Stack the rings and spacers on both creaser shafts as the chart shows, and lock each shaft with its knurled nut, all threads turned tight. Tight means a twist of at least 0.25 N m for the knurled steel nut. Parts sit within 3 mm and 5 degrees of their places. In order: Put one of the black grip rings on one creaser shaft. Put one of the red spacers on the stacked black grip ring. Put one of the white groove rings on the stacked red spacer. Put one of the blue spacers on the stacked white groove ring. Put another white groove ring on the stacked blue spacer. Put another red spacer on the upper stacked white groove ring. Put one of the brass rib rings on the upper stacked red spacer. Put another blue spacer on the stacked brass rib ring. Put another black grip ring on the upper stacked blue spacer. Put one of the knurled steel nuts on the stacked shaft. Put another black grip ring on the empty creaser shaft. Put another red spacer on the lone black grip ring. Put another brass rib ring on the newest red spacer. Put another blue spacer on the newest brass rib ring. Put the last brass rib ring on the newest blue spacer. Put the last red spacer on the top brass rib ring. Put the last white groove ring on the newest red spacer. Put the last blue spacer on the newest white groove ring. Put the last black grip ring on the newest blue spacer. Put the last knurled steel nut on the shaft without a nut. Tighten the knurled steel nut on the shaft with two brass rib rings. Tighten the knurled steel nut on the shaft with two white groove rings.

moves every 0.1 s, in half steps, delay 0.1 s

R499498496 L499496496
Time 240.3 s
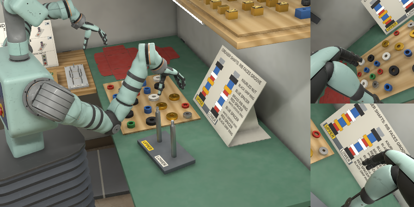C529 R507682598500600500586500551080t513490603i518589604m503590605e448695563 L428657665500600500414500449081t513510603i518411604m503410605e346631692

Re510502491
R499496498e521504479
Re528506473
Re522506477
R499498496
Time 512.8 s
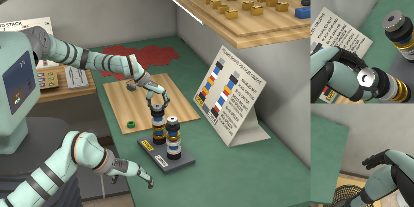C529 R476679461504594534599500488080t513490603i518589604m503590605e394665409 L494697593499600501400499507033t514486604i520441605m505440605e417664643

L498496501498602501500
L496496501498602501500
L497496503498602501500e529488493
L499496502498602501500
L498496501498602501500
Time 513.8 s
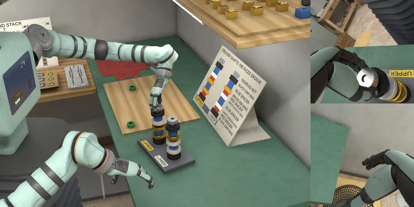C529 R477679461504594534599500488080t513490603i518589604m503590605e394665409 L493697592500600500544500590033t513486604i520441606m505440605e436652637

L499496502502584499500t498489498i499509498
L499496502502562499500
L499496502502534499500
L500496500502512499500
hold
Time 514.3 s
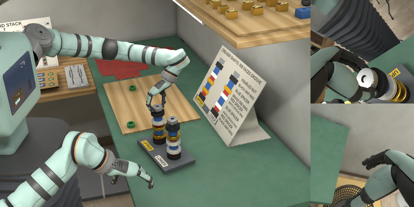C529 R476679461504594534599500488080t513490603i518589604m503590605e394665409 L493697593500600500586500552033t511486604i520441606m505440605e447648627

hold
L500496500500500500500t500492499i499506499m500506498
L500496500500496500500t500497500i500502500m500502500
L500496500500476500500t500501500i500499500m500499500
L500496500500454500500t500501500i500499500m500499500
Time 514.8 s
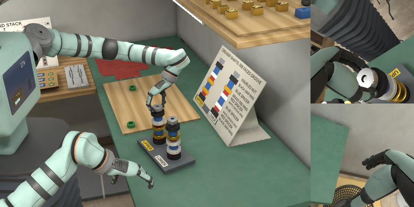C529 R476679461504594534599500488080t513490603i518589604m503590605e394665409 L493697593499600500584500555035t511486604i521440606m506439606e447648627

L500496500499430498500t500502500i500498500m500498500
L500496500499410498500t500503500i500498500m500498500e444530544
L500498500500402500500t500505500i499494500m500494500
L500498500500400500500t501503500i499493499m500495499
L500498500499400498500t501500500i499495499
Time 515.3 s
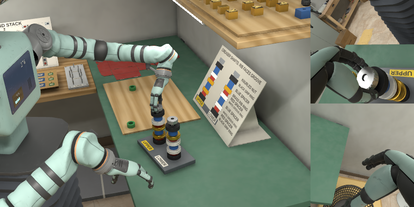C529 R476679461504594534599500488080t513490603i518589604m503590605e394665409 L493697593499600501522499598044t511490604i520435606m506433606e435653637

L499496498499400498500t501499500
L499496498499400498500t501499500
L498498501499400498500e450498529
L498498501498400499500
L499496498498402499500e476514505
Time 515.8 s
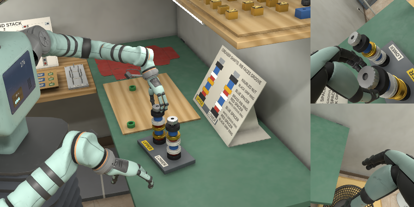C529 R476679461504594534599500488080t513490603i518589604m503590605e394665409 L494697593499600501432499573046t512490604i520431605m506431605e419653648

L500496500499402498500
L498496501500400500500
L498496501500400500500e519550459
L500498500502400499500
L498498501502400499500
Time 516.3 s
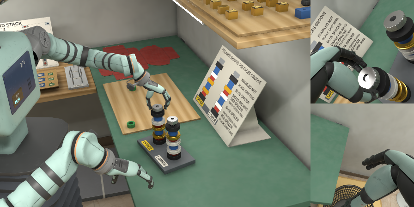C529 R476679461504594534599500488080t513490603i518589604m503590605e394665409 L494697593499600499401499487046t512490604i520431605m506431605e417661644

L498496501502404499500
L498496501504420499500
L496498501504440501500i500501500
L496498501502468501500
L498498499
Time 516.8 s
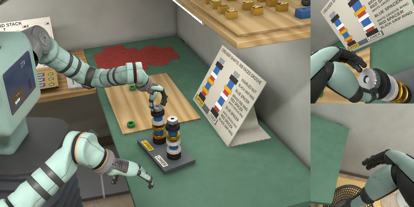C529 R477679461504594534599500488080t513490603i518589604m503590605e394665409 L494697593501600499435500424046t512490604i520431605m506431605e425677624

hold
hold
Lt500497500i500503500m500503500
Lt500495500i500505500m500505500
L498498499t500495500i500505500
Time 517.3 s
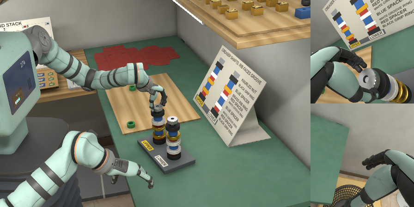C529 R476679461504594534599500488080t513490603i518589604m503590605e394665409 L494697593500600500436500423044t512489604i520433605m506433605e425678622

Lt501500500i500505500m500505500
Lt501501500i500504500m500505500
L499498502500504500500i500504500m500505500
L499498502500522500500i500504500m500505500
L498498501500544500500t500498500i500499500m499500500
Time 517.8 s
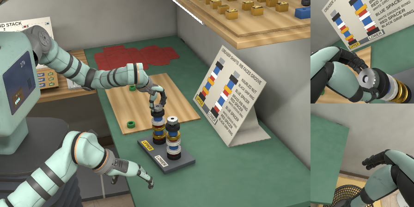C529 R477679461504594534599500488080t513490603i518589604m503590605e394665409 L494697593500600500433500425037t513489604i520440605m506440605e425678622

L498498499498568501500t500493500i500501500m500501500
L498498499498588501500t500488499i500503500m500503499
L498496501498596501500t500487498i500505499m500505498
L498496501498598501500m500506498
L498496501498598501500t499487498i499508499m500508498
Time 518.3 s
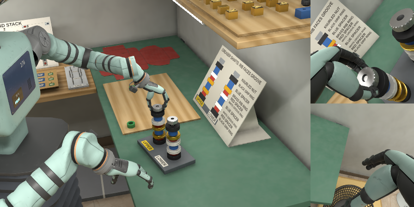C529 R476679461504594534599500488080t513490603i518589604m503590605e394665409 L494698593499600501400499491034t514486605i520439605m505440605e420663642

L498496499498596501500i499508499
L498496499498596501500t498488498e499464519
L498496501498596501500
L498496501498596501500
L496496501498596501500e537504479
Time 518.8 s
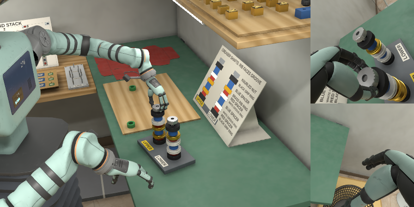C529 R477679461504594534599500488080t513490603i518589604m503590605e394665409 L494698592499600501433499574033t514486605i520440606m506440605e418651650

L496496501498598501500
L496496501498598501500
L496496501500598500500
L496496501500598500500
L496496501501598502500
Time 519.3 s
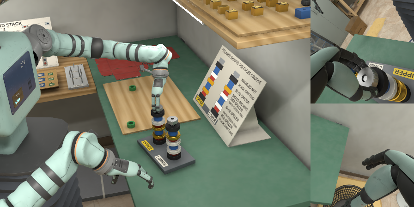C529 R477679461504594534599500488080t513490603i518589604m503590605e394665409 L493698592500600500519500598033t513486604i520440606m506440606e431651642

L496496501501594502500
L498496501500578500500
L498496501502558499500t500490498i499506498
L498496501502532499500t500488498i499507498
L498496501
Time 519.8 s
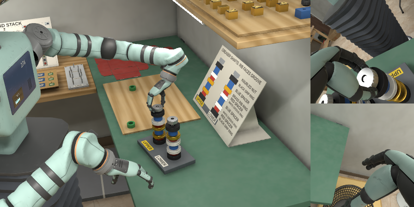C529 R477679461504594534599500488080t513490603i518589604m503590605e394665409 L493698592500600500579500561034t513486604i520440605m506440606e445648629

hold
Lt500491499i499505499m500506498
Lt500493499i499504499m500505498
Lt500498500i500501500m500502500
L498496501500494500500t500501500i500499500m500499500
L498496501500476500500t500501500i500499500m500499500
L500496500500454500500t500502500i500498500m500498500
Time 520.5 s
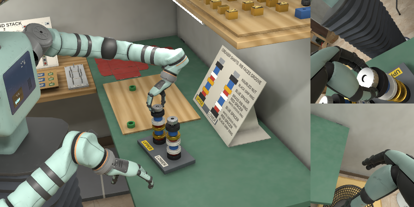C529 R477679461504594534599500488080t513490603i518589604m503590605e394665409 L493698592500600500579500561036t513487605i520439605m506439606e446648629

L500496500500430500500t500502500i500498500m500498500
L498498501500410500500t500505500i500493500m500493500
L498498501500402500500t500502500i500493500
L498498501499400498500i500495500m500496499e431516549
L500498500499400498500t500499500i500499500
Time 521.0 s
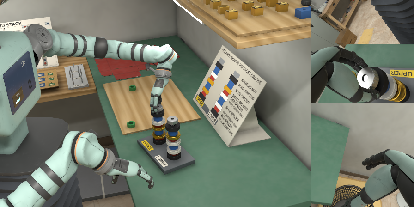C529 R477679461504594534599500488080t513490603i518589604m503590605e394665409 L493698592499600501521499598046t513491605i520433606m506432606e434651640

L500496500499400498500
L500496500499400498500
L498498501499400498500e459494524
L498498501499402498500
L498498499499402498500
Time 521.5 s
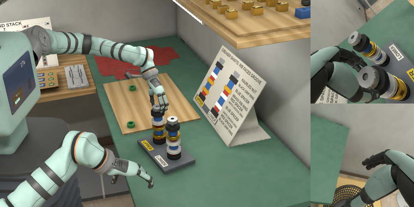C529 R476679461504594534599500488080t513490603i518589604m503590605e394665409 L494698593499600501431499573046t513490605i520432606m506431605e419650650

L498498499500400500500e499538482
L500496500499400498500
L501496502499400498500
L499498502502400499500
L496498501502400501500
